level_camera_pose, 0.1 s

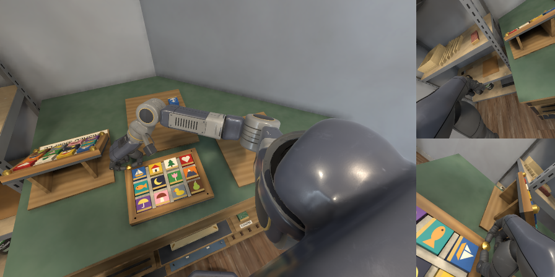R -264 567 359, -4 100 -1, -94 -4 -34, 6, tips 18 32 106, 18 61 108, 6 44 65, -11 43 57, -22 41 52. L -481 387 -60, 0 100 0, 68 0 -73, 96, tips 15 12 123, 21 -106 124, 4 -106 125, -13 -107 122, -28 -104 102. Base. Head -43 49. Camera 591, 0 76 66, 100 0 0
R434642340496600499406496466006t500500500i500500500m500500500r500500500l500500500 L380597235500600500568500427096t500500500i500500500m500500500r500500500l500500500 B500500500 E500500

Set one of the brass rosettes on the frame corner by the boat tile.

R434642340496600499406496466002t500502499i500497499 E501500
